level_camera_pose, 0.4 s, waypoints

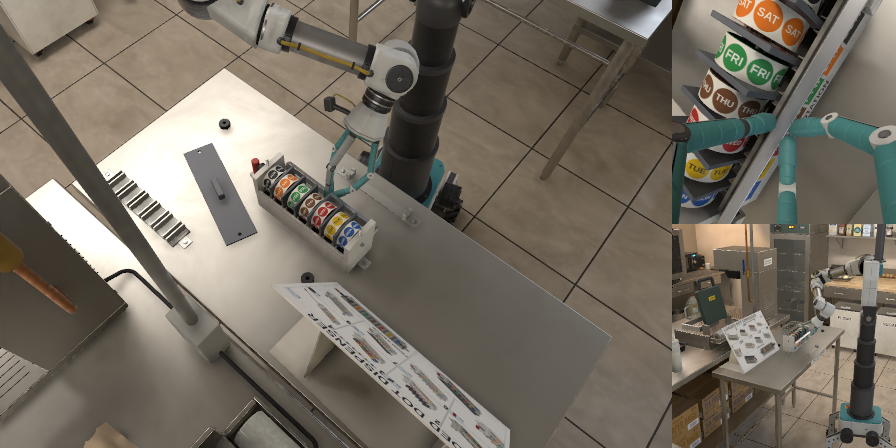R 1 927 586, -40 80 -45, 53 60 60, 10, tips 0 -14 200, 7 8 198, -7 8 198. Base. Camera 998, 1 88 48, 100 -1 0
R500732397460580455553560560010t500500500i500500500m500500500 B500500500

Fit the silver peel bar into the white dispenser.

R501732397460579455553561559015t500497500i503502500m497502500
